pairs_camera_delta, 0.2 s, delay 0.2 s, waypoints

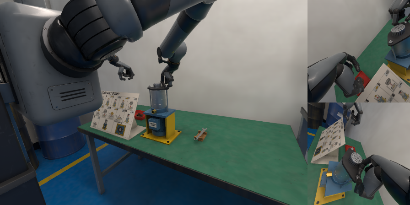R 77 -85 818, 8 96 27, -32 -23 92, 0, tips 16 34 108, 25 57 109, 6 44 68, -13 40 60. L -182 -149 969, 8 96 28, -80 23 -56, 6, tips 18 -31 108, 25 -62 109, 6 -43 74, -13 -40 67. Base. Camera 456, -8 -96 -27

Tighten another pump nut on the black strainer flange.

R: position x=+1 y=+1 z=-1 rotation rx=+2.3 ry=+26.4 rz=+7.1 grip=-1 thumb thumb_x=+2 thumb_y=+7 thumb_z=-3 index index_x=+0 index_y=-6 index_z=-4 middle middle_x=+0 middle_y=+0 middle_z=-3 ring ring_x=+0 ring_y=+1 ring_z=-3 | L: position x=+0 y=+0 z=+0 rotation rx=-0.4 ry=-0.5 rz=-0.3 grip=+1 thumb thumb_x=+0 thumb_y=+1 thumb_z=+0 index index_x=+0 index_y=+0 index_z=+1 middle middle_x=+0 middle_y=+0 middle_z=+0 ring ring_x=+0 ring_y=+0 ring_z=+0
